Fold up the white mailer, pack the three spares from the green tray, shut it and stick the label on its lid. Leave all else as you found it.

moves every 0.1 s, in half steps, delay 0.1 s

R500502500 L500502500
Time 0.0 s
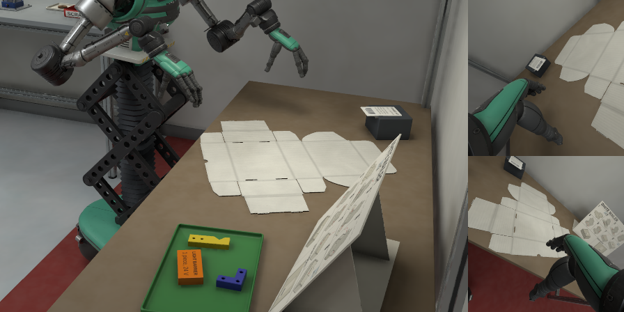C527 R474649633500600501594500466096t515488623i521606624m504606625r487607622l472604602e379638662 L555646702500600500406500534096t515512623i521394624m504394625r487393622l472396602e504641779

R500508500e504508498 L500508500e497506495
R500522500e508524503 L500524500e492526488
R500542500e510544506 L500544500e487550482
R502556499501500502500e516560510 L500558500501500502500e486564480
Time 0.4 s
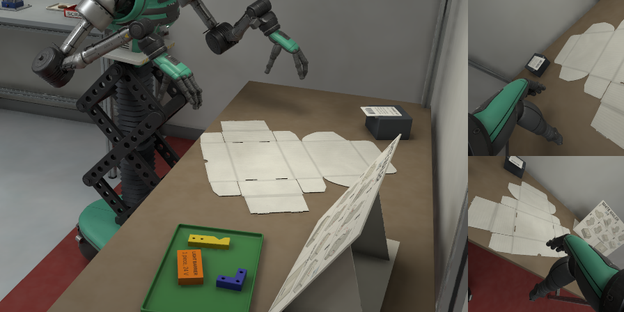C527 R474651633500600500594500466096t515488623i521606624m504606625r487607622l472604602e379640663 L555649702500600500406500533096t515512623i521394624m504394625r487393622l472396602e503643778

R504570498502500504500e516562510 L501562497e487566482
R504568498503500505500e512554503 L500556500e490562485
R502570499503500505500e506546499 L499550498e492560484
R502564499501500506500e506542495 L500542500e493558481
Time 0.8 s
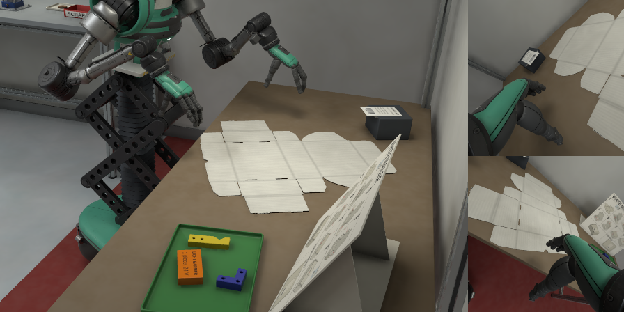C527 R475664633497600502594503466096t515488623i521606624m504606625r487607622l472604602e381651665 L555661702499600500406499533096t515512623i521394624m504394625r487393622l472396602e500657775

R502554499e507542492 L499532498499500498500e495554476
R502528499501500502500e508530489 L498512501e496538478
Le497516484
hold
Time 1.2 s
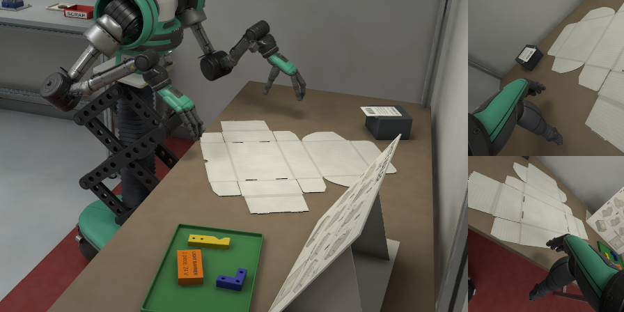C527 R475673633495600503594506466096t515488623i521606624m504606625r487607622l472604602e382659664 L555666702499600499406500533096t515512623i521394624m504394625r487393622l472396602e498668771

hold
hold
hold
hold
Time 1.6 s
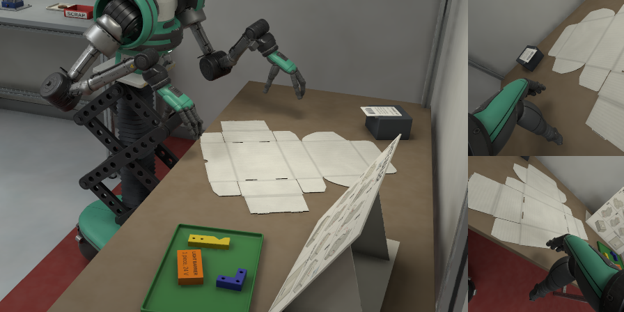C527 R475673633495600503594506466096t515488623i521606624m504606625r487607622l472604602e383659664 L555665703500600499406500533096t515512623i521394624m504394625r487393622l472396602e498667771

Li499500500m500513500r500505501
Li496500500m500539491r500528499l501515506
Li495500500m501557468r501560478l505546502
Li495500500m502547454r502559452l507563478
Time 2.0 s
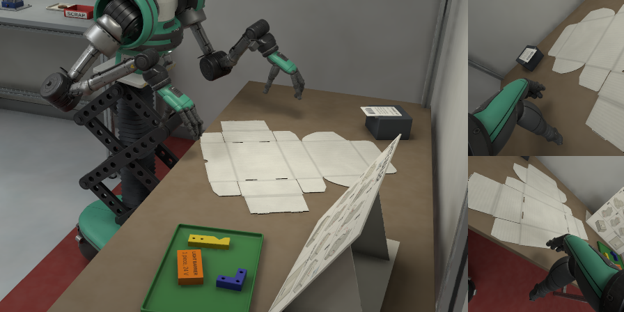C527 R475673633495600503594506466096t515488623i521606624m504606625r487607622l472604602e383659664 L555665702500600499406500533089t515512623i519395624m504421621r487411622l472404606e498667771

Lm502523460r504535447l506548454
Ll504520457
Lm500501492r500500488l500501478
Lr500500497l501500496
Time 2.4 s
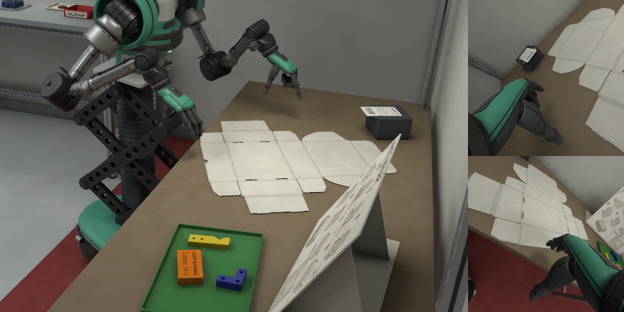C527 R475673633495600503594506466096t515488623i521606624m504606625r487607622l472604602e383659664 L555665702500600500406500533072t515512623i515395624m506456576r490460568l479462564e498667771

Lm500500499l501500498
Rm500499500 Ll501500498
Ri498500500m500488501r500494501l500499500 Ll500500499
Ri496500500m500457488r500467498l502482507 Ll500499499
Ri495500500m502442464r502438474l505451500
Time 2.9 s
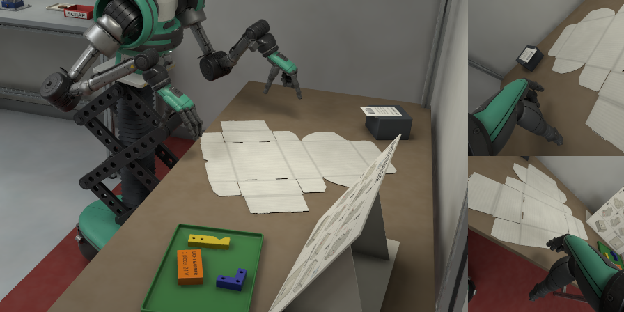C527 R475673633495600503594506466096t515488623i520606624m504599626r487603622l472603603e383659664 L555665702500600499406500533072t515512623i515395624m506456574r490460566l479462561e498667771

Rm502456454r502444453l507437475
Ri498500500m502480465r503469452l505456455
Rl503483458
Rm500498493l500499479
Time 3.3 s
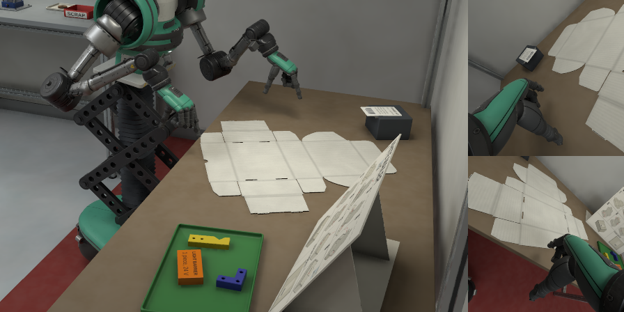C527 R475673633495600503594506466072t515488623i516604624m506545580r490540575l478538573e383659664 L555665702500600499406500533072t515512623i515395624m506456574r490460566l479461560e498667771

Rm500499495l501500496
Rr500500498l501500498
R503502496t500503501i500498501r500501496l501501498 L500502500500502500500t500497501i500508502
R523502480t500508501i500492501l500501498 L502502504500506500500t500492502i500514502
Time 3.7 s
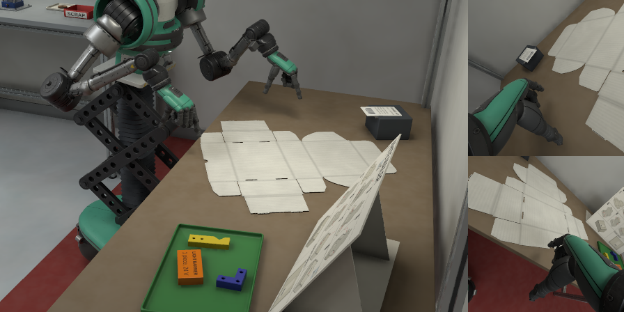C527 R475673633495600503594506466072t515488623i516605624m506543574r490540569l479538561e383659664 L555665702500600500406500533072t515512623i515395624m506456574r490460566l479461560e498668771

R549500467t500511501i500489501 L504500507499514503500t500489501i500509501e518496518
R574498493499498498500t500512500i500488500 L504500513497526508500t500489501i500505500e535494539
R594496534498496496500t500510498i499487492 L506498522495538512500t500491499i500504499e550488556
R614494582497496495500t500511492i500486485 L508498530494548514500t500494501i501510501m500500499r500499499l500500499e557482570
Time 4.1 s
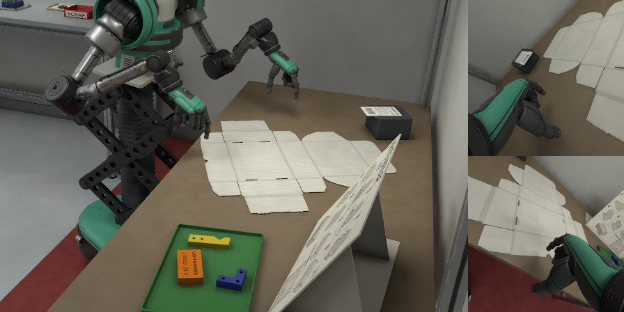C527 R485672630495600503594506467052t515501624i516592625m506543574r490541567l479539560e389658655 L555665704497600499411498545054t515500625i515407625m506456574r490460566l479461560e501667774

R626492612497498495500t501513483i501490484e606492426 L510496533492552515500t500501500i500501500m500501500r500499500e562472577
R619492638499498494500t501513492i500498502r500500499l500500499e631514454 L509494531492554515500t500500499i500499499m500500501e558464574
R606492653499498494500t499499498i500501499l501500500e648536492 L508494530493552517500m500500501r500500501e545468556
R587492678498496492500t499500495i500499496e654548527 L507494528493552517500l500500501e531474532
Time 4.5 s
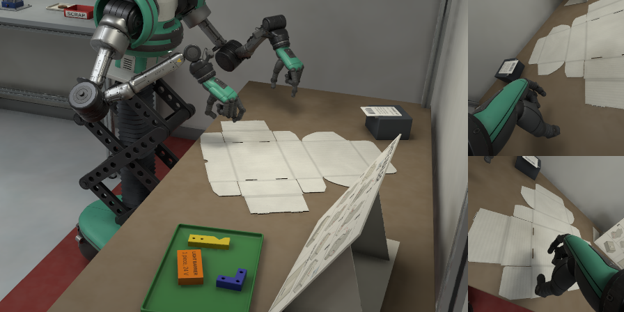C527 R509671652497600501595503468031t517516613i515581615m506543574r490541566l478539559e409657641 L556664710487599498433493574049t515497624i515411625m506457575r490459566l479461559e512663789

R567490701498496492500t499504498i501493496m500500499r500500499l500500499e655550558 L508494530493556517500
R537490709501496493500t500499498i500500498m501500500r500499500l500500501e641546580 L509494531491560518500
R510488698501494493500t500500501i500499499l500500501 L509494531491560518500
R485492674499494494500t500506499i501493496m500500498r500500498l500500499 L506496530491560518500
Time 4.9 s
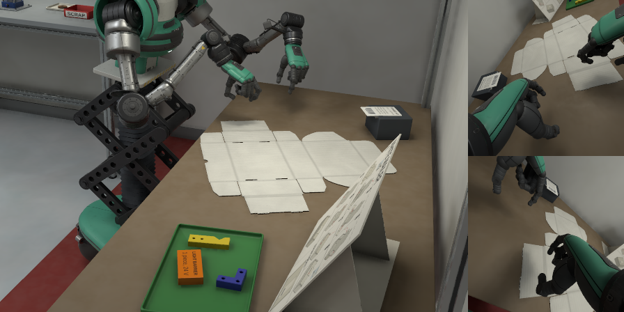C527 R521669691501600500595499470029t516516611i516577610m506543574r490540566l479539559e439667651 L557662715475597501468491594048t515497624i515410624m506456575r490460566l478461560e517658794

R470492648499496494500t500500497i500501498m500500501r500501500l501500500 L505494529492558515500
R468494622500496496500t500504496i500498498m499500500r500501500l500500499e541522589 L506494526492556515500e534456497
R474494597500496496500t500496497i499505500m500500502r500500501l500500501e498540623 L505496524493550512500e538448506
R487496573e485536616 L506496522496540511500e533450508
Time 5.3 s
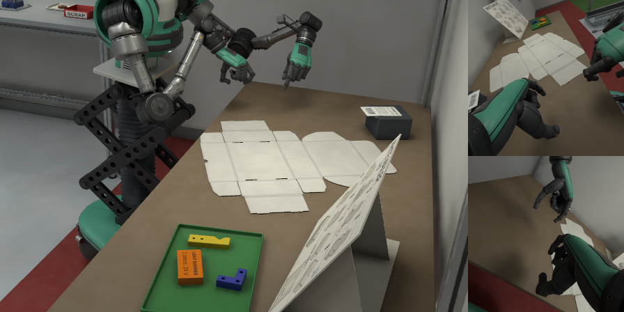C527 R517667720506600498596494473026t516518608i516575607m506543574r490541566l479539559e453672668 L558661721467594507508495600049t515497624i515410624m506456575r490460566l478461560e522652792

R499498554500498500500t500497500e497516577 L503498516497526508500e522464505
R509500531 L502500508498514505500
hold
L500502500500502500500
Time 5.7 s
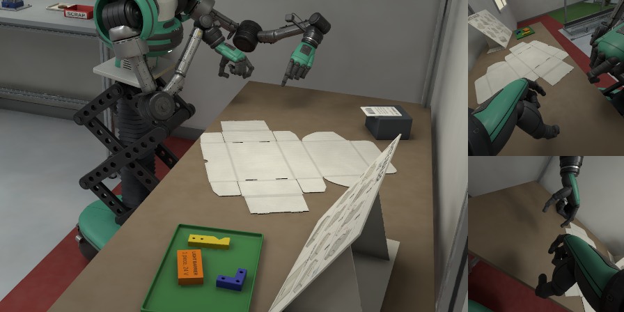C527 R517666729506600498597494475030t516516607i516578607m506543575r490540566l478539560e452676685 L559660724464593511525498597049t515497624i515410624m506456575r490460566l478461560e527644794

R500502500
hold
L500502500
hold
R500504500 L499504498
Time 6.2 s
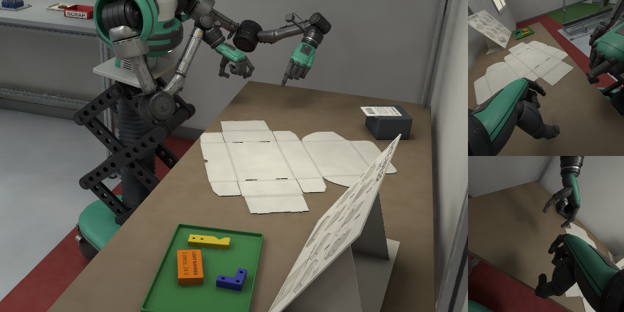C527 R517666729506600498597494475030t516516607i516578608m506543575r490540566l478539560e452676685 L559660724464593511526498597049t515497624i515410624m506456575r490460566l478461560e527644793

L500504500
L500504500
hold
hold
B500498501
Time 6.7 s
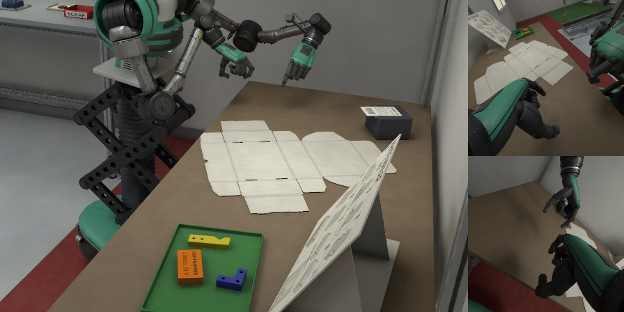C527 R517666729506600498597494475030t516516607i516578608m506543575r490540566l478539560e452676685 L559660724464593511526498597049t515497624i515410624m506456575r490460566l478461560e527644793

B500492503
B501484506
B501474510
B502465514
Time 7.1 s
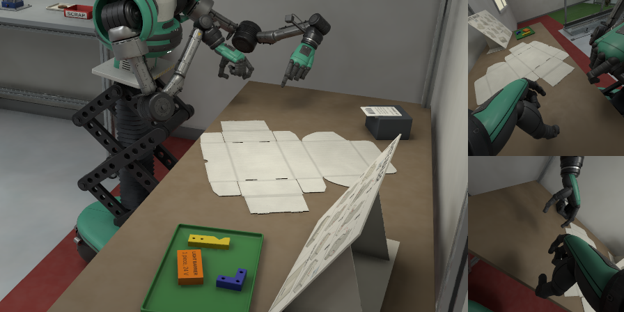C527 R516666727506600498597494476030t516516607i516578608m506543575r490540566l478539560e451676682 L558660722464593511524498597049t515497624i515410624m506456575r490460566l478461560e526644791

B502457517
B503450519
B504443522
B505437525
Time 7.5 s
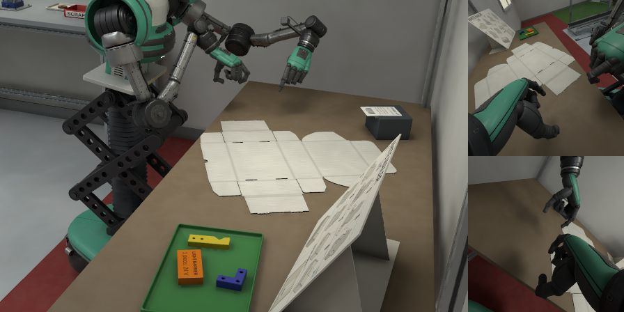C527 R512666714506600498598494480030t516516607i516578608m506543575r490540566l478539560e450676667 L554660711463593509520498598049t515497624i515410624m506456575r490460566l478461560e519644780

B505433527
B504429528
B504427528
B505426529
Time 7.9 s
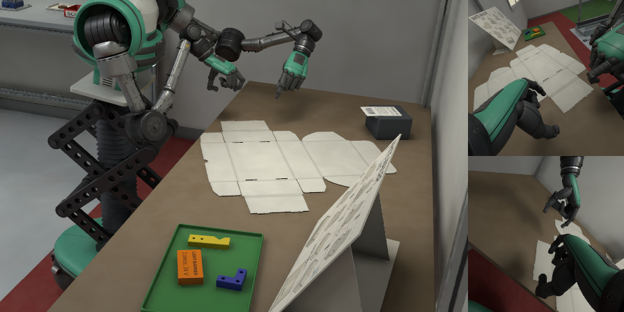C527 R507666693506600499599494488030t516516607i516578608m506543575r490540566l478539560e449676644 L549660693463593506512498599049t515497624i515410624m506456575r490460566l478461560e510644761

B505427529
B505428528
B504431526
B504434525
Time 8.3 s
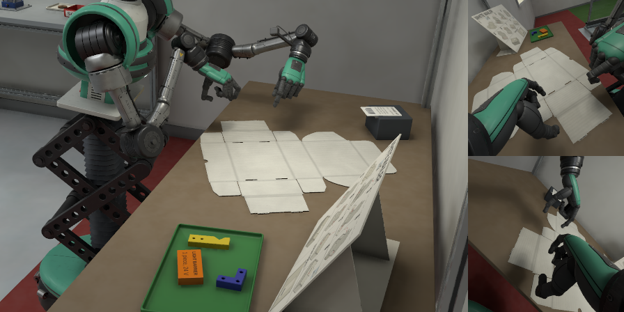C527 R504666671506600499600494496030t516516607i516578608m506543575r490540566l478539560e449676617 L546660675463593504505498600049t515497624i515410624m506456575r490460566l478461560e501644739

B504440524
B504446522
B503453519
B502460515
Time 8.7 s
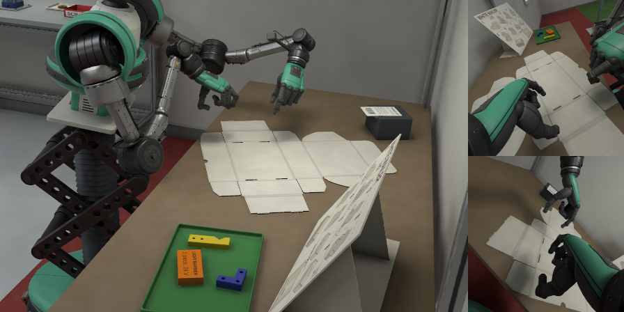C527 R502666653506600500600494502030t516516607i516578608m506543575r490540566l478539560e452676595 L544660659462593501498498600049t515497624i515410624m506456575r490460566l478461560e495644720

B501469512
B501478508
B501487505
hold
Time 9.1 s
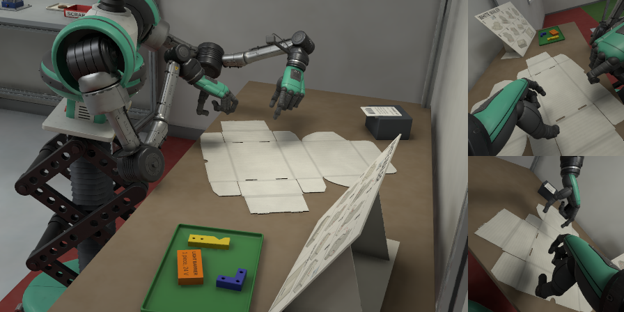C527 R502666644506600500600494505030t516516607i516578608m506543575r490540566l478539560e453676583 L543660651462593500495498600049t515497624i515410624m506456575r490460566l478461560e493644709

B500499501
B500499500
B500497501
B500496501
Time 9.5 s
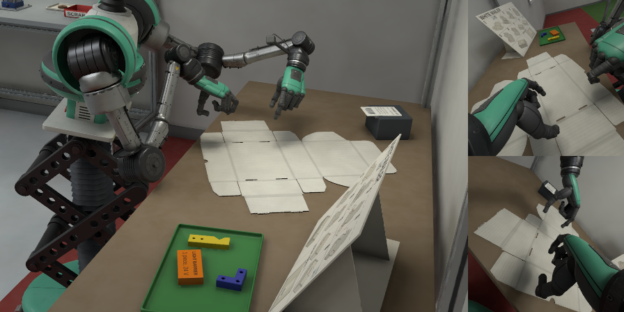C527 R502666644506600500600494505030t516516607i516578608m506543575r490540566l478539560e454676582 L544660652462593500495498600049t515497624i515410624m506456575r490460566l478461560e492644708

B500495502
B500495502
B500494503
B500493503
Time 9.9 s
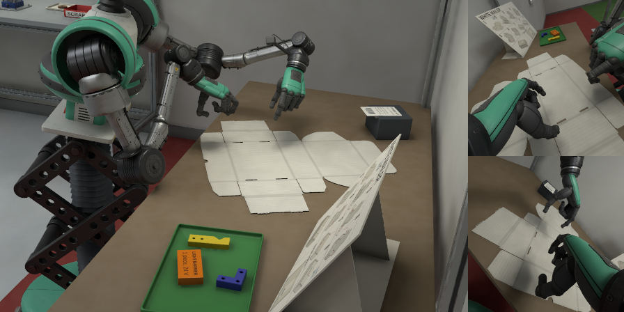C527 R502666642506600500600494506030t516516607i516578608m506543575r490540566l478539560e454676580 L543660650462593500494498600049t515497624i515410624m506456575r490460566l478461560e492644706

B500492503
B501491503
B501490504
B501490504
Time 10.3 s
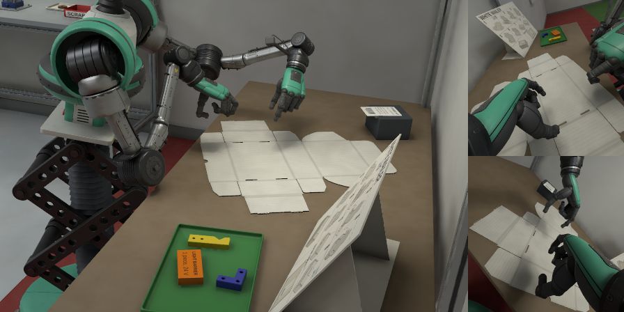C527 R502666640506600500600494507030t516516607i516578608m506543575r490540566l478539560e455676577 L543660648462593499493498600049t515497624i515410624m506456575r490460566l478461560e491644704

B500490504
B500489504
B500488505
B501488505
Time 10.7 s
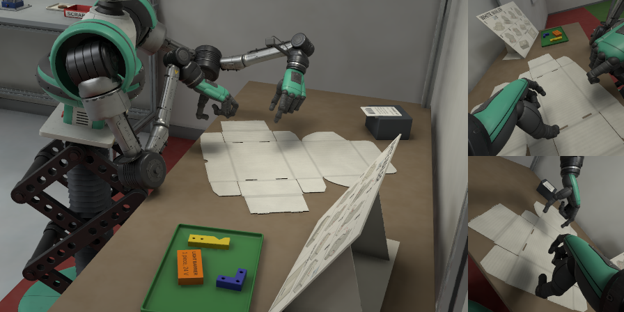C527 R502666637506600500599494508030t516516607i516578608m506543575r490540566l478539560e455676573 L543660645462593499492498600049t515497624i515410624m506456575r490460566l478461560e491644701

B501489505
B501489504
B500488504
B500488505
